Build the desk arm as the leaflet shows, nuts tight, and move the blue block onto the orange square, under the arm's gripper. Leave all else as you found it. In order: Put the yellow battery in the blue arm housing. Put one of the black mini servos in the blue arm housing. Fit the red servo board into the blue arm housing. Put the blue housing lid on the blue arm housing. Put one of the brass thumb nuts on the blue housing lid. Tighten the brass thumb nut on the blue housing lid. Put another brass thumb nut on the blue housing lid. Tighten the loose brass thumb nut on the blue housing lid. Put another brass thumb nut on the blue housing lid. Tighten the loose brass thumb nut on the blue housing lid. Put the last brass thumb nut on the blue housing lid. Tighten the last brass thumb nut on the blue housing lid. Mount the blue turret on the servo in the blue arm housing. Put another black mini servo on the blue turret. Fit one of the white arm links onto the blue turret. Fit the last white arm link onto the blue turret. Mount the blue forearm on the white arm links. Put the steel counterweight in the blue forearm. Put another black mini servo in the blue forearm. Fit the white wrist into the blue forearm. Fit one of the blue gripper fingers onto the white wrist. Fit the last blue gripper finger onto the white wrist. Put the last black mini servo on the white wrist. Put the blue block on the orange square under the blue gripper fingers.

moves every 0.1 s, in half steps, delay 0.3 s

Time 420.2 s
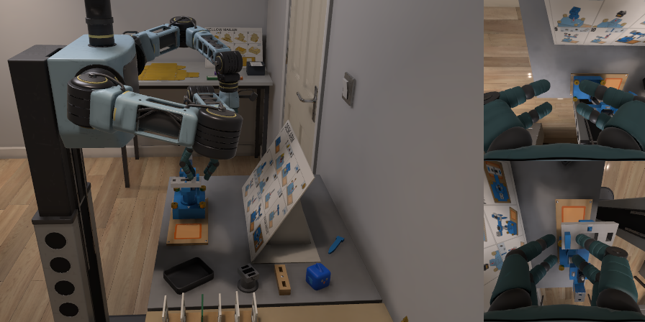C526 R475648529496600497400496492035t519476630i519527631m481523631r481477631e491588456 L493636583500600500506500400034t518525609i519475610m481475610r481525609e450570647

Rt500499501
R500496498
hold
hold
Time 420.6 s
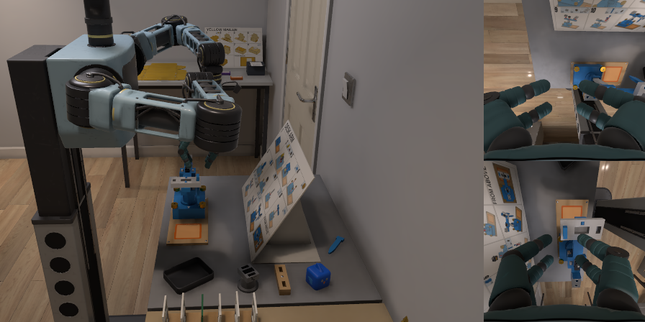C526 R475640529496600497400496492035t519475630i519526631m481526631r481474631e492585456 L481632583501600500506500400034t518525609i519475610m481475610r481525609e445570650

hold
L496498498 B506500500
B516500500
B527500500
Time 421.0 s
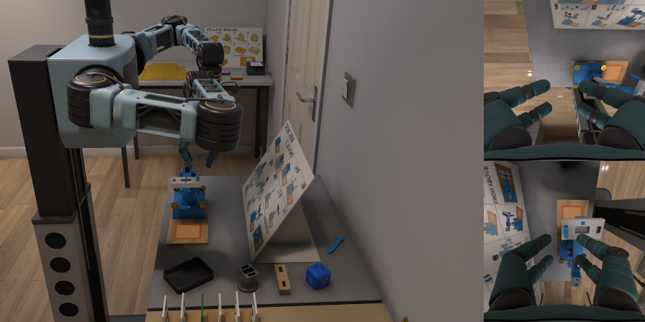C526 R475640529496600497400496491035t519474631i519526631m481526631r481474631e492585456 L481632583500600500506500400034t518525609i519475610m481475610r481525609e445570650

B537500500
B546499499
B551499499
B553500500
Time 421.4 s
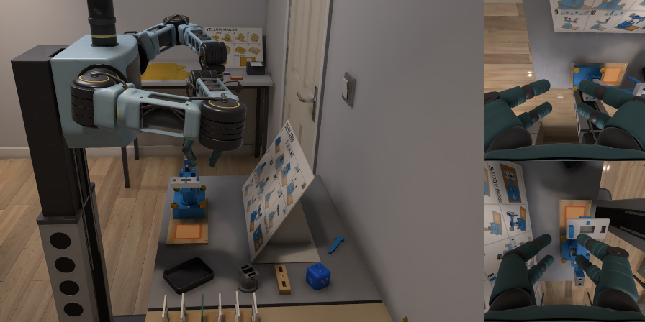C526 R482640529497600497400496491035t519474631i519526631m481526631r481474631e501585457 L487631583500600500506500400034t518525609i519475610m481475610r481525609e454570650

B553500500
B550499500
B544499499
B536500499
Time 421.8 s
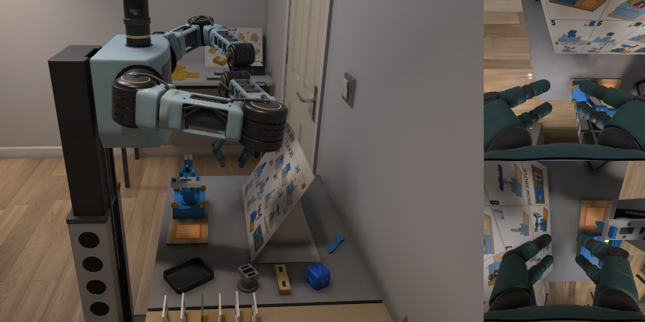C526 R504640531496600497400496492035t519474631i519526631m481526631r481474631e522585458 L509632584500600500506500400034t518525609i519475610m481475610r481525609e476570652

B526500500
B515500500
hold
hold
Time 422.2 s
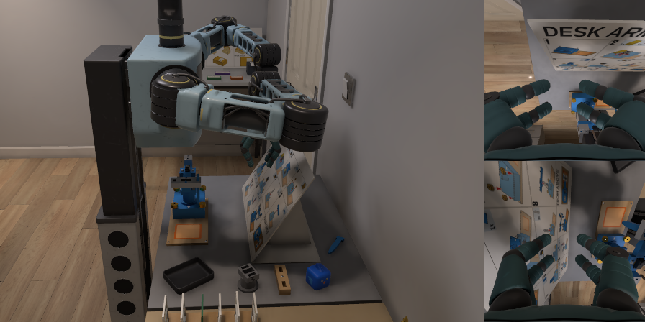C526 R521640531496600497400496492035t519474631i519526631m481526631r481474631e538585458 L527632585500600500506500400034t518525609i519475610m481475610r481525609e491570652

hold
hold
hold
R510464495500512500500
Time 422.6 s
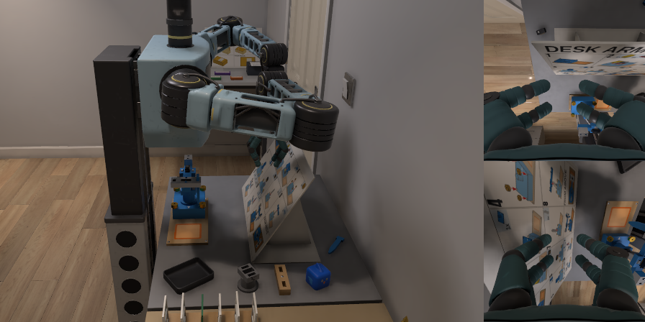C526 R522640532496600497400496492035t519474631i519526631m481526631r481474631e539585459 L528631585500600500506500400034t518525609i519475610m481475610r481525609e493570653

R521428487502524498500
R550406471502538496500
R583408455502546496500
R616430439502552498500
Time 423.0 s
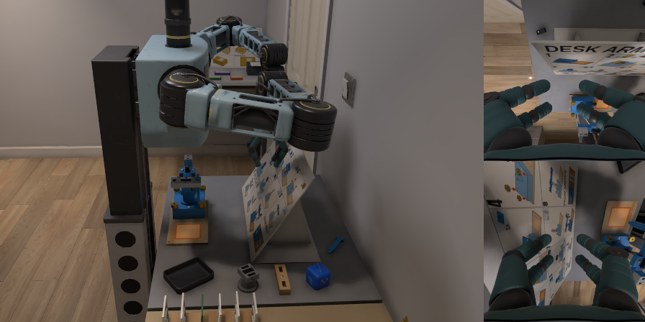C526 R524638531496600497400496494035t519474631i519526631m481526631r481474631e539583458 L529632585500600500506500400034t518525609i519475610m481475610r481525609e493570652

R637450430502554498500
R647470425500554496500
R649480425500554494500
R641490427500552494500
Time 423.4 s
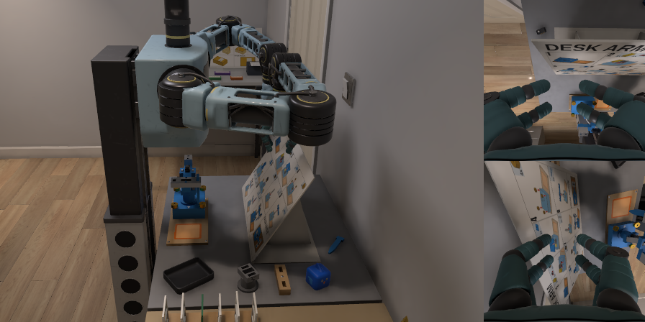C526 R536625525497600499402497518035t519474631i519525631m481526631r481474631e536578448 L528632585500600500506500400034t518525609i519475610m481475610r481525609e493570652

R626494434500548494500
R589498451498534496500
R552500471
hold
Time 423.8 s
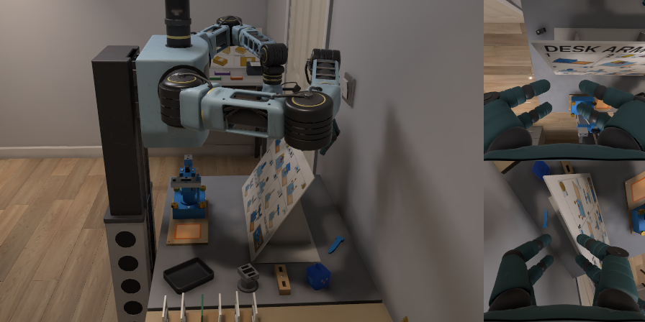C526 R559622514498600500411498545035t519474631i519525631m481526631r481474631e534577442 L529632585500600500506500400034t518525609i519475610m481475610r481525609e493570652

hold
R498498498500500498500
hold
hold
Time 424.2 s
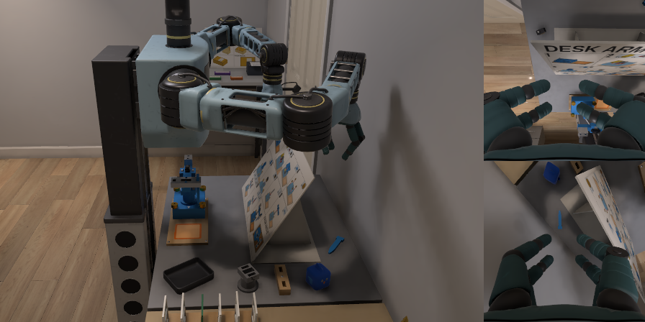C526 R568622509499600500416499555035t519474631i519525631m481526631r481474631e534577442 L529632585500600500506500400034t518525609i519475610m481475610r481525609e493570652

R498500500e500494500
Re498466500
Re494430502
Re488406503
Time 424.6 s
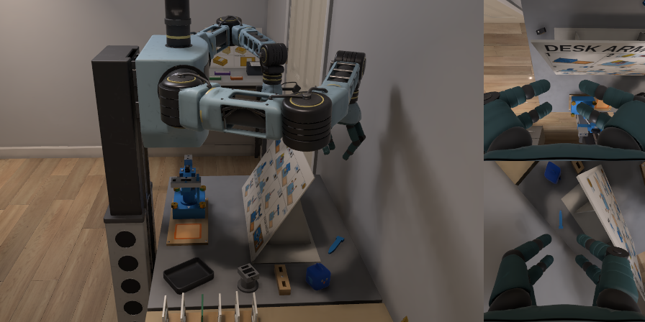C526 R568622509500600500416500555035t519474631i519525631m481526631r481474631e534577442 L529632585500600500506500400034t518525609i519475610m481475610r481525609e493570652

Re483394511
Re479392517
Re476392527
R498498496e472392536
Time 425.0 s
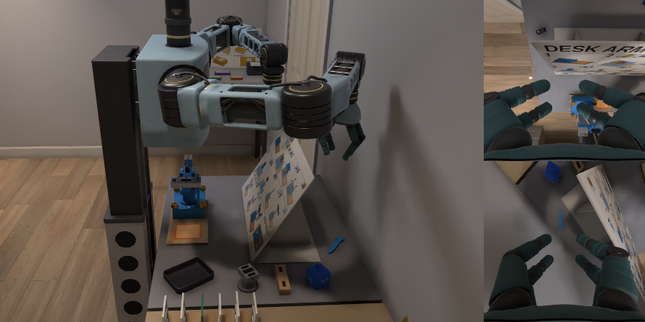C526 R568622510500600500416500555035t519474631i519525631m481526631r481474631e532565442 L529632585500600500506500400034t518525609i519475610m481475610r481525609e493570652

Re469396548
Re466402556
Re473428546
hold
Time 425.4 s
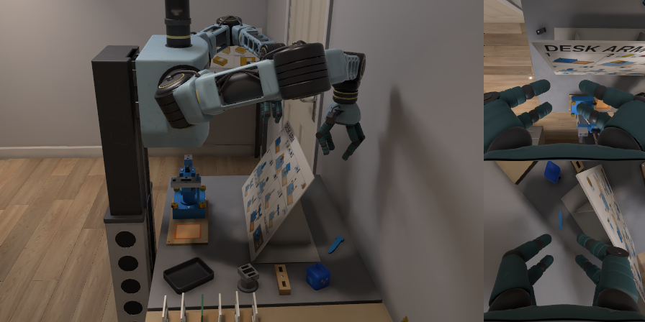C526 R568622510500600500416500555035t519474631i519525631m481526631r481474631e528548447 L529632585500600500506500400034t518525609i519475610m481475610r481525609e493570652

hold
hold
hold
hold
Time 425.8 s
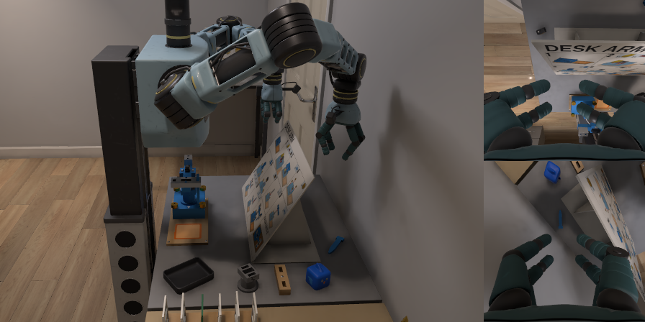C526 R568622510500600500416500555035t519474631i519525631m481526631r481474631e525540452 L528632585500600500506500400034t518525609i519475610m481475610r481525609e493570652

hold
R500530500e516526497
R504566500e533554492
R508606499e549586489
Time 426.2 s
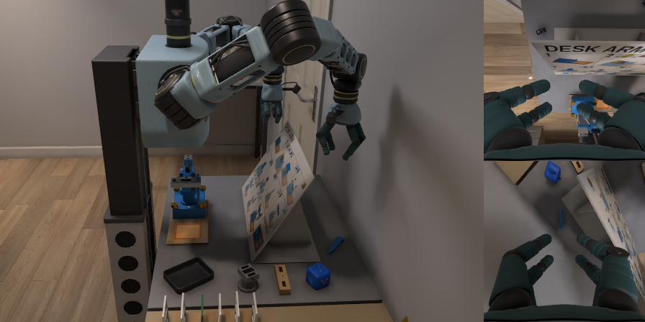C526 R568622509500600500416500555035t519474631i519525631m481526631r481474631e525539453 L529632585500600500506500400034t518525609i519475610m481475610r481525609e493570652

R512632499e551598493
R512646499e548606499
R512652501e544608509
R510654503e537606516
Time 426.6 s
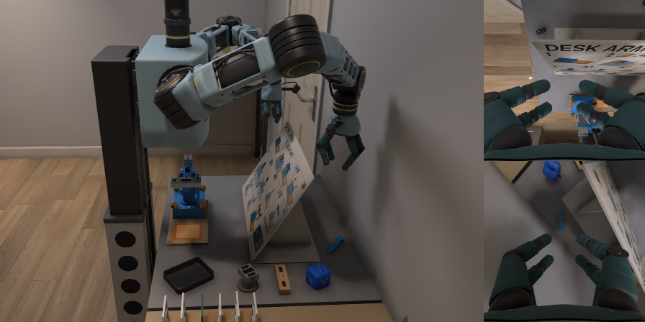C526 R570635510499600500416500555035t519474631i519525631m481526631r481474631e530549451 L529631585500600500506500400034t518525609i519475610m481475610r481525609e493570652

R510656503e531612520
R510656501e524610526
R512654501
R512646501e510604533
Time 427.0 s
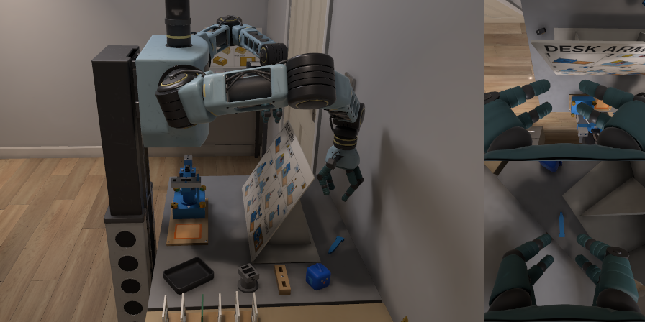C526 R572658510499600500417499555035t519474631i519525631m481526631r481474631e537566454 L528632585500600500506500400034t518525609i519475610m481475610r481525609e493570652

R510632501e502602528
R504592500502500496500
R500552498
hold
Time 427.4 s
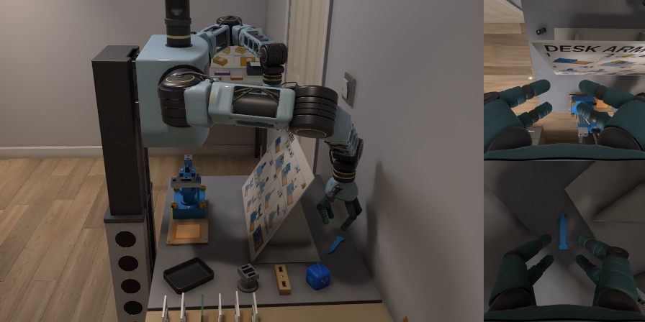C526 R574679510499600500416499555035t519474631i519525631m481526631r481474631e539578457 L529632585500600500506500400034t518525609i519475610m481475610r481525609e493570652

hold
hold
R500500500
hold
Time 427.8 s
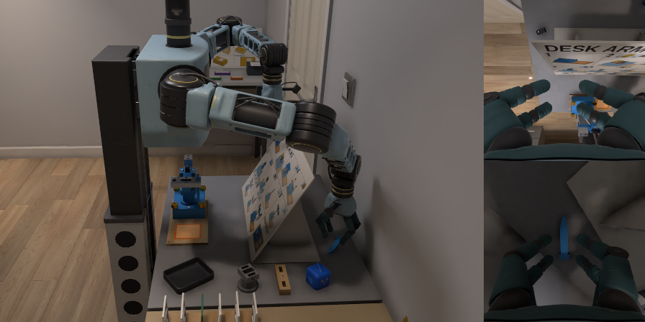C526 R574688510500600500416500555035t519474631i519525631m481526631r481474631e539587459 L528632585500600500506500400034t518525609i519475610m481475610r481525609e493570652

hold
hold
R496516498t500506499i500496500m500495500r500504500
R496532496
R496542496t500505500i500496500r500504500
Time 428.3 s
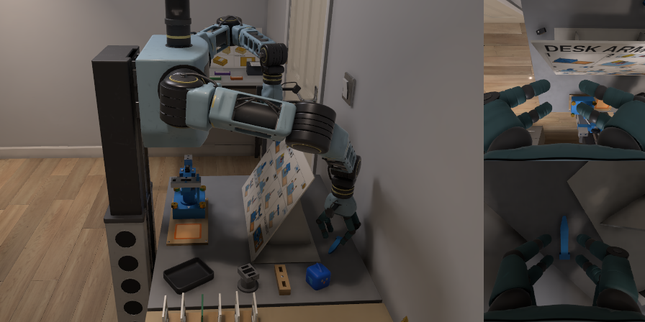C526 R575688510500600501416500555035t519474631i519525631m481526631r481474631e539588459 L529632585500600500506500400034t518525609i519475610m481475610r481525609e493570652

R496540496t500504500i500496500m500495500r500504500
R498528498t500504500i500496500m500496500r500504500
Rt500505500i500496500m500496500r500504500
Rt500504500i500496500m500496500r500504500
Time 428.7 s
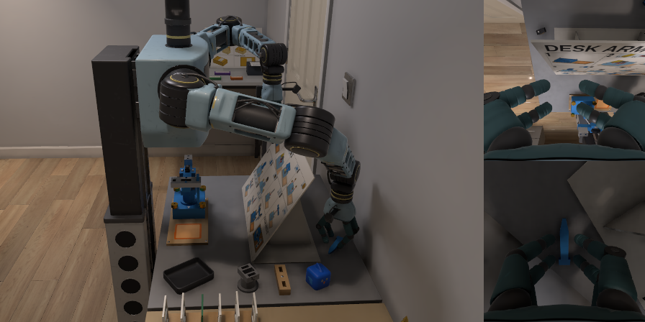C526 R574694510500600500416500555025t519480631i519521631m481521631r481479631e539591461 L529632585500600500506500400034t518525609i519475610m481475610r481525609e493570652

Rt500504500i500496500m500496500r500504500
Rt500504500i500496500m500496500r500504500
Rt500504500i500496500m500496500r500504500
Rt500504500i500496500m500496500r500504500
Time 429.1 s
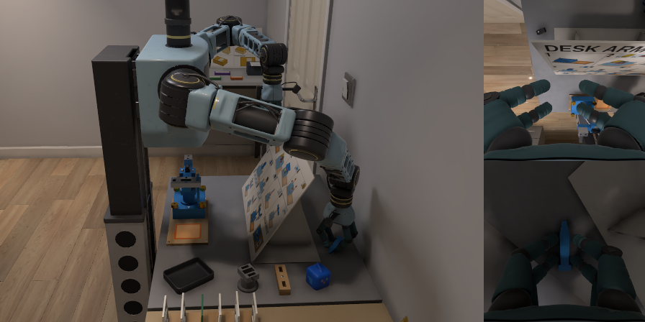C526 R574695510500600500416500555015t519485631i519517631m481516631r481483631e539592461 L528632585500600500506500400034t518525609i519475610m481475610r481525609e493570652

Rt500499500i500501500m500498500r500504500
Rt500502499i500496499m500496499r500503499
Rt500505498i500491497m500492497r500507497
Rt500506498
Ri500493497
Rm500493497
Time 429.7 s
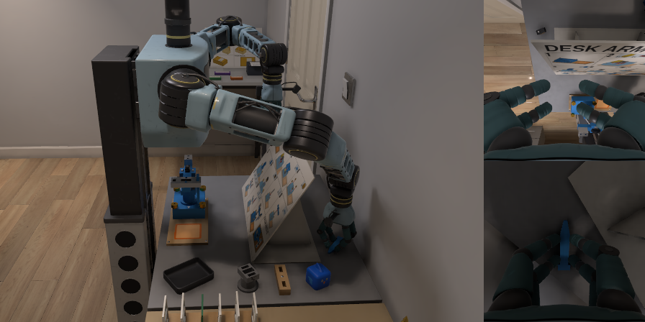C526 R574695510500600500416500555009t519488631i519514631m481512631r481487631e539592461 L529632585500600500506500400034t518525609i519475610m481475610r481525609e493570652

hold
R498500496
R497500482
R496500466
R495500452
R495500444e491500457
R496500442e487506453
R494500441e485506451
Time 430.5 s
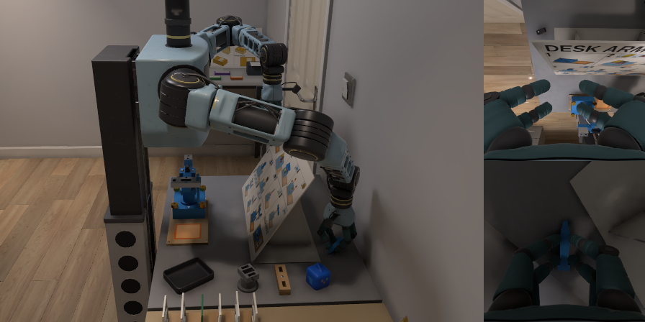C526 R574695507500600501416500555009t519488631i519514631m481512631r481487631e538592459 L529632585500600500506500400034t518525609i519475610m481475610r481525609e493570652

R494500439
R494500439
R496498440
R496498442
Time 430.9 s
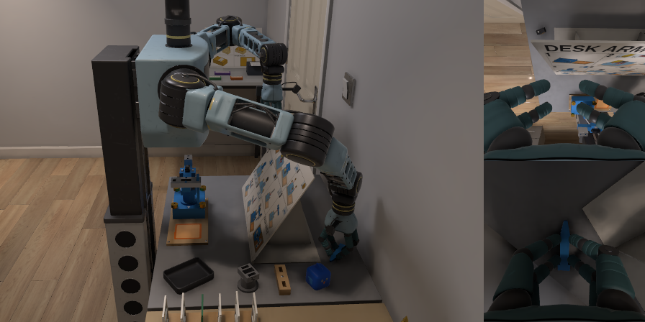C526 R574695499500600501416500555009t519488631i519514631m481512631r481487631e536592451 L529632585500600500506500400034t518525609i519475610m481475610r481525609e493570652

R495498444
R495500450
R496500464
hold
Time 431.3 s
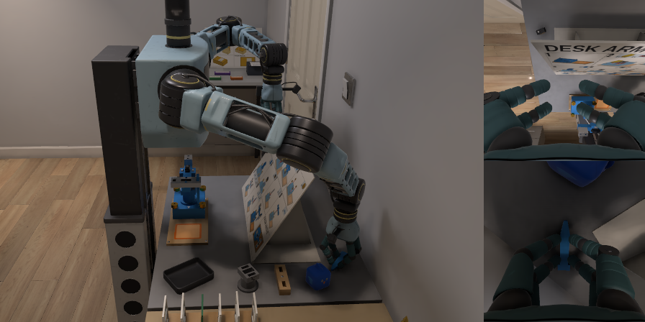C526 R573695490500600501416500555009t519488631i519514631m481512631r481487631e534591444 L529632585500600500506500400034t518525609i519475610m481475610r481525609e493570652

hold
hold
R498498498
hold
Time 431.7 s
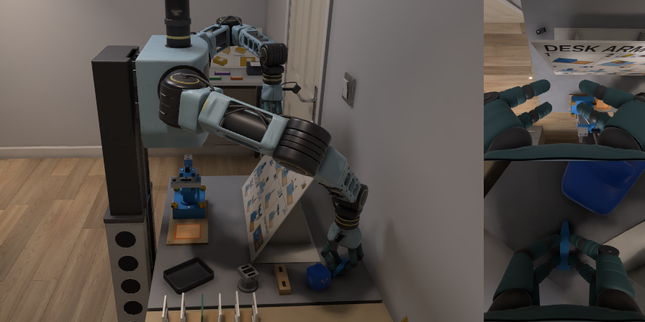C526 R573695484500600501416500555009t519488631i519514631m481512631r481487631e532590442 L528631585500600500506500400034t518525609i519475610m481475610r481525609e493570652

Rt500503499i500494498m500494498r500505498
Rt500501499i500498499m500498499r500502499
Rt500499500i500501500m500501500r500499500
Rt500497500i500503500m500503500r500497500
Rt500495500i500505500m500505500r500495500
R498500500t500496500r500496500
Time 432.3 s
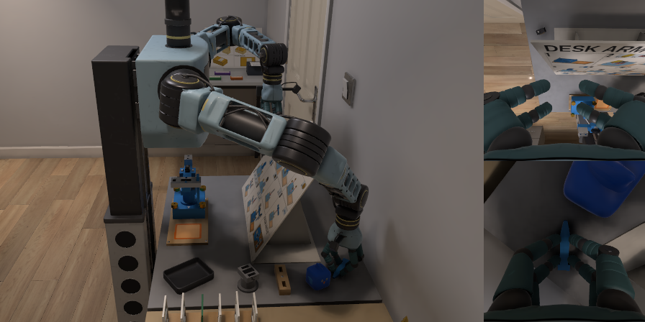C526 R573695484500600501416500555010t519488631i519514631m481512631r481486631e532590441 L529632585500600500506500400034t518525609i519475610m481475610r481525609e493570652

Rt500497500i500502500r500498500
Rt500498500m500502500r500499500
hold
hold
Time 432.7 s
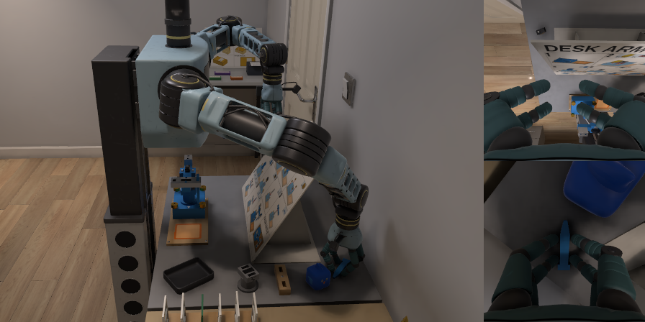C526 R573695484500600501416500555020t519483631i519519631m481518631r481482631e532590441 L529632585500600500506500400034t518525609i519475610m481475610r481525609e493570652

hold
Lt500502503i500498503m500498503r500502503
Lt500510512i500489512m500489512r500511512
Lt500523519i500475520m500475520r500525520
Lt500531518i500466518m500466518r500534518
Lt500529510i500470511m500470511r500530511
Li500483504m500483504r500517504
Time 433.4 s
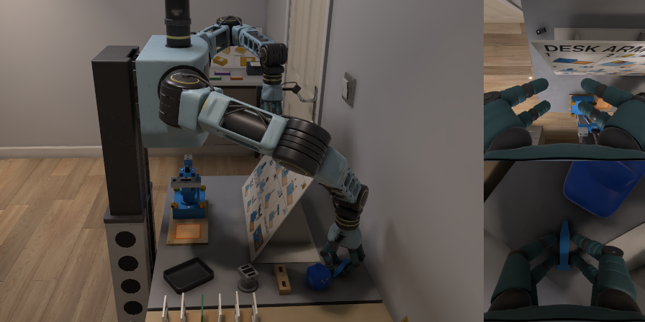C526 R573695484500600501416500555021t519481631i519519631m481519631r481481631e532590441 L529632585500600500506500400055t519536622i519465621m481465621r481535620e493570652

Lt500508499i500491500m500491500r500509500
hold
Lt500501500
R496482498
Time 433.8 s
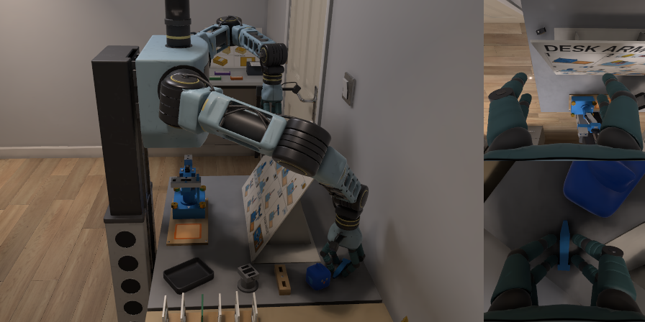C526 R573695484500600501416500555021t519481631i519519631m481519631r481481631e532590441 L529632585500600500506500400111t519565631i519436631m481436631r481564631e493570652

R492452496
R475424486
R452406473e460456429
R426400459
R409400450
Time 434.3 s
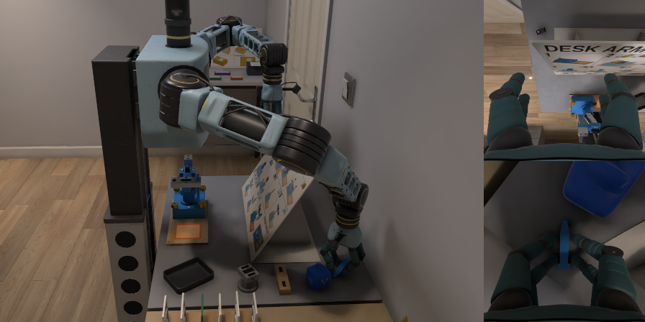C526 R572692484500600501416500555021t519481631i519519631m481519631r481481631e531587438 L529632585500600500506500400111t519566631i519434631m481435631r481566631e493570652

R403406446498500502500
R407414450e407482414
R424432459
R451458475
